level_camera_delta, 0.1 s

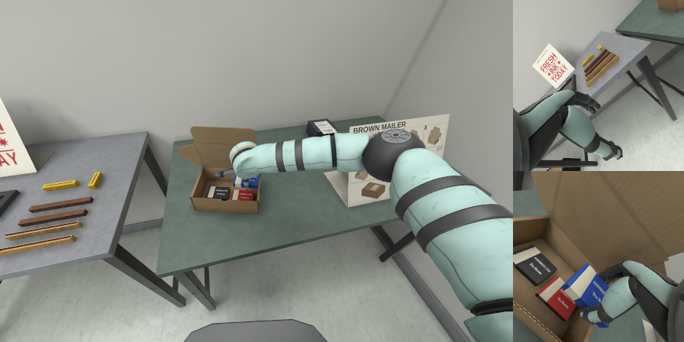R -28 474 431, 0 100 -1, 6 1 100, 52, tips 13 10 104, 18 75 107, 4 73 105. L -571 435 -30, 0 100 0, 39 0 -92, 70, tips 12 2 105, 18 -80 105, 4 -81 105. Base. Head -2 39. Camera 595, 0 71 71, 100 -1 0

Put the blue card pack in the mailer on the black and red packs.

R453502505501501500485t499516498i500498500m501486498 L500500500500500500501t500500500i500500500m500500500 B500500500
